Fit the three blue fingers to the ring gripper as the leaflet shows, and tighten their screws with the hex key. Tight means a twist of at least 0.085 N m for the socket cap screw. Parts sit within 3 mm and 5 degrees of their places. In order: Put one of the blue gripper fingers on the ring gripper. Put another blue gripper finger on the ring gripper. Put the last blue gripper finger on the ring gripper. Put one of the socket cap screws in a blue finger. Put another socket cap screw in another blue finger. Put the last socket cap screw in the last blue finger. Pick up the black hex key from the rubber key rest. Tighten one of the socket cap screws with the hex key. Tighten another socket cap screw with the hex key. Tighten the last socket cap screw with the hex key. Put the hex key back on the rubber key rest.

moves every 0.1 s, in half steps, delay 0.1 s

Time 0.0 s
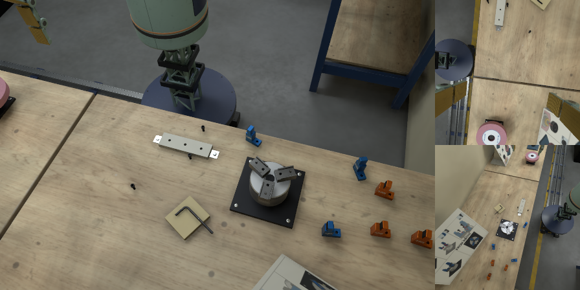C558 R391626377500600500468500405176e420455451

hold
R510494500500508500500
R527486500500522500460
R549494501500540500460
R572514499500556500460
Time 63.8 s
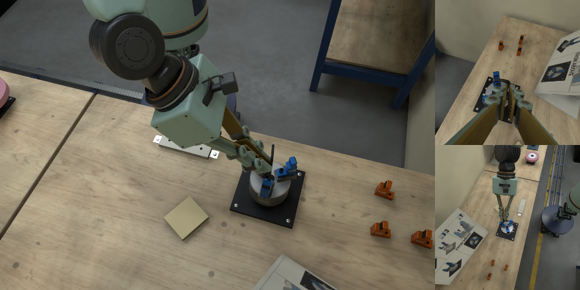C558 R513648332556582490484498401004e460483410

R500500502
R498502502
R498504500
R500506500
R500508500
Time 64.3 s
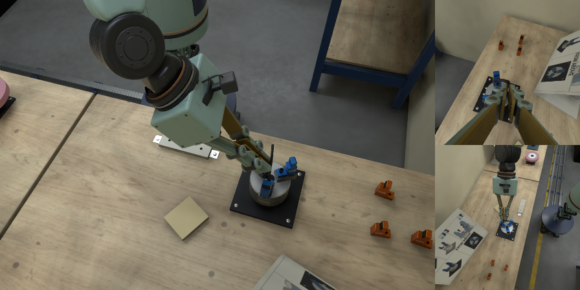C558 R513649332556582490484498401004e460484410

R500506500
R500504500
hold
hold
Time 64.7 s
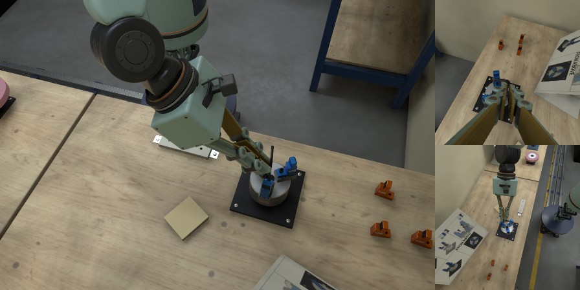C558 R513650332557582490484498401004e460484410

R502502502496500501500
R503502507491500502500
R502500509489500504500
R502500509489500504500
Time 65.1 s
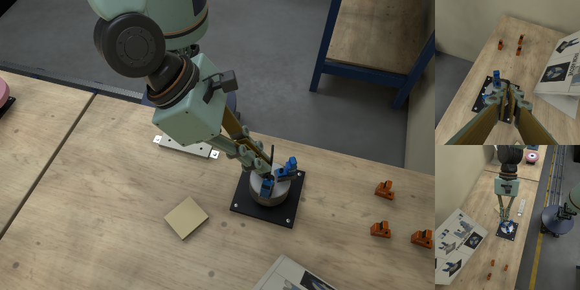C558 R513650333556582485484493402004e461482411

hold
R500502502498500500514
R500500500502500500511
hold
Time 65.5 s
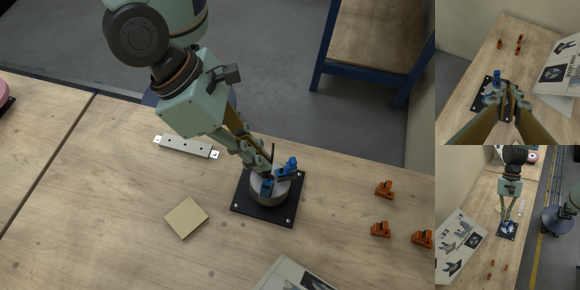C558 R513650334555582482484490402004e461481413

hold
hold
hold
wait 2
R480472506
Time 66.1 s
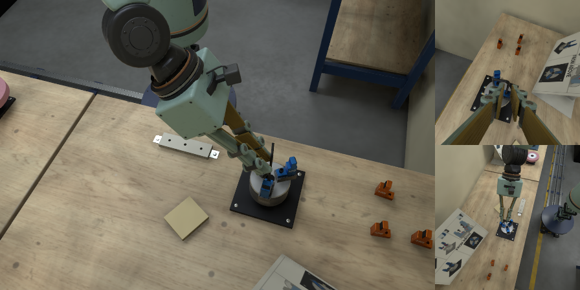C558 R514650334555582483484490402017e461481413

R463442512498496500500
R463420520495482503500
R482428525492464510507
R514458521490446518500
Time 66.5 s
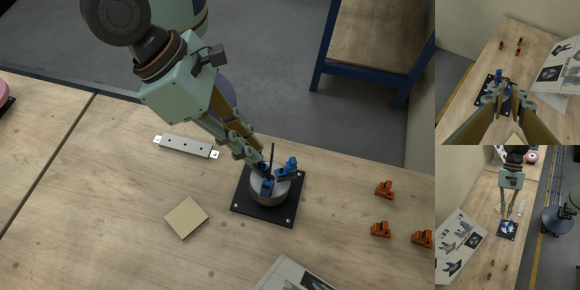C558 R508638337555582485492487401017e457472421

R536484520487432524500
R544504512484426527500
R539506509484424527500
R528500502483426529500
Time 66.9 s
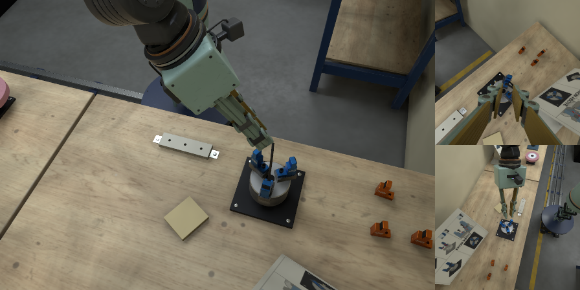C558 R514634341544590499541479411024e467473422

R522500493483428531500
R518494485483428531500
R512488474483430533500
R508484463482434535500
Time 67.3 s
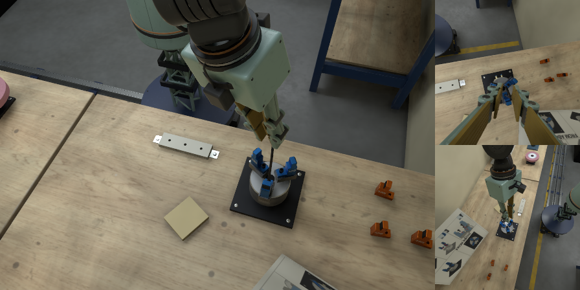C558 R518633339523597506584484448024e478475422

R509482461484440533500
R505502468486458526500
R504524480490478516500
R502524492494490507500
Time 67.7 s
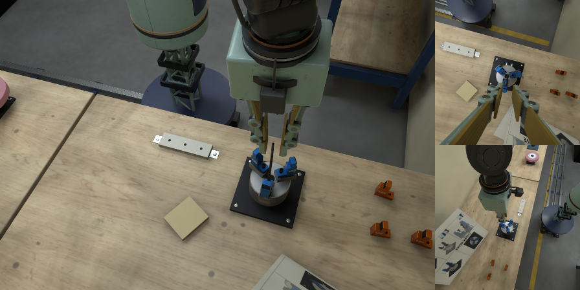C558 R519633332501600501599499484024e487479421

hold
R500500500
hold
R500504500498502500492
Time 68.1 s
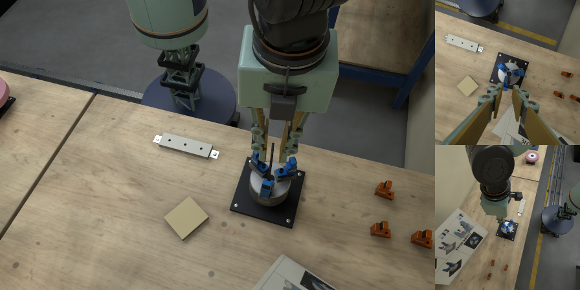C558 R519634331500600500599500485024e488479421

R500516510491502502500
R502528519483502502500
R504536517484502500500
R500534508490502500500
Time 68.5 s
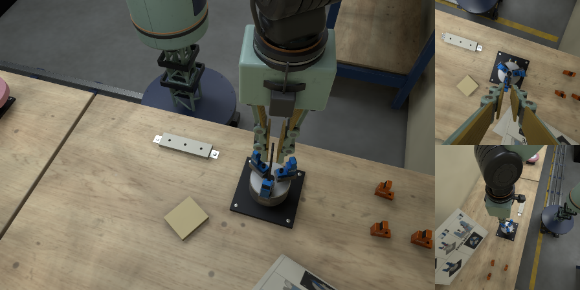C558 R520638334499600493599500484016e490477424

R498532500
R500528500
R500518498
hold
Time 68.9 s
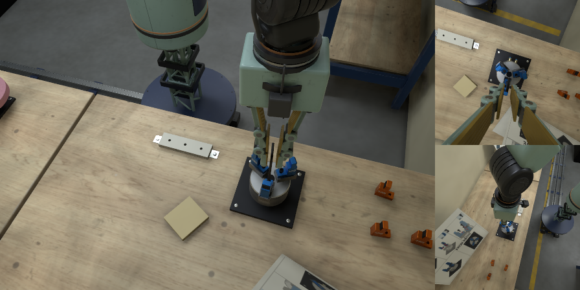C558 R519645334499600490599499483016e490479422

hold
R500498500500500500484
R500500500
hold
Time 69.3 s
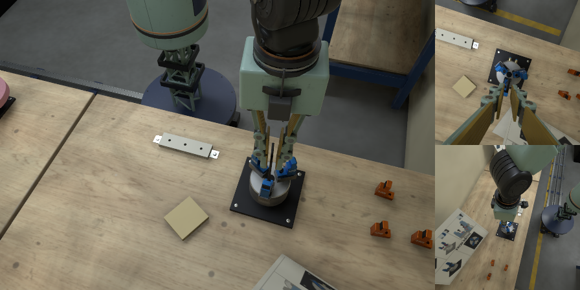C558 R519645333499600490599499483013e490479422

hold
hold
hold
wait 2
R498502491511500498500
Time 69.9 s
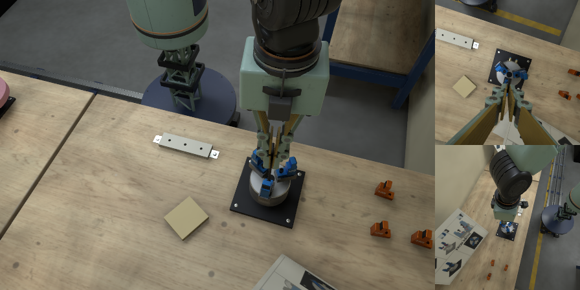C558 R519645334499600490599499483003e491479422

R498502483519506498500
R498504483517534496500
R499504494507566497500
R500504500498582500500
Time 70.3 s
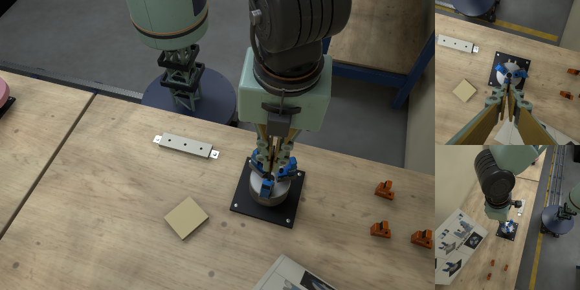C558 R519645331500600502595501468004e489485415

R500502500496584501500
R500502500500584500500
R500502498500584500500
R500502500500584500500
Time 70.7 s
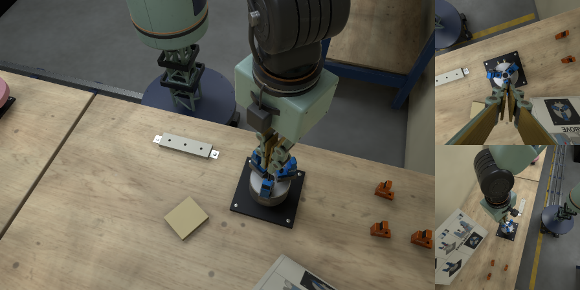C558 R519645331500600500559500419003e490484416

R500502500500586500500
R500502500498586500500
R500502500500584500500
R500502500500582500500
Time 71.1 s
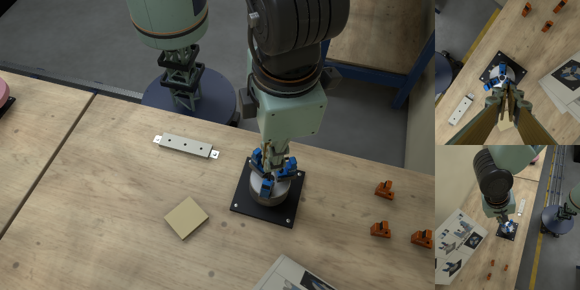C558 R519645331500600500494500400003e490484416

R500502500500582500500
R500502500500584500500
R500502500500584500500
R500502500500584500500
